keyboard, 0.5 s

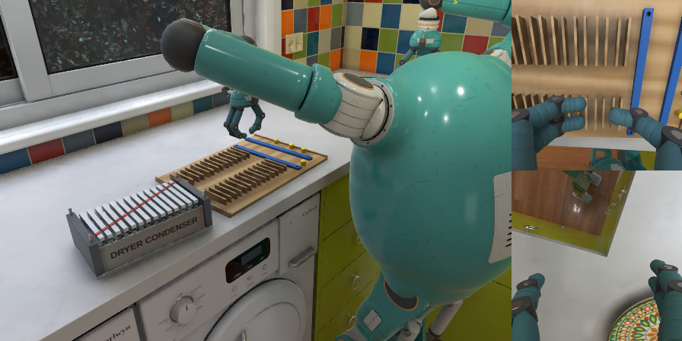R 516 324 1287, -1 100 0, -90 -1 43, 126, tips 0 -75 146, 12 74 147, -12 74 147. L -39 415 1054, -1 100 0, 70 1 72, 24, tips 0 22 129, 12 -19 130, -12 -20 130. Base. Camera 525, -1 45 89, 100 3 0

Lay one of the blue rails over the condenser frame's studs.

L> d47 f29 w57 q1 thumb 0 0 1 index 0 -1 0 middle 0 -1 0
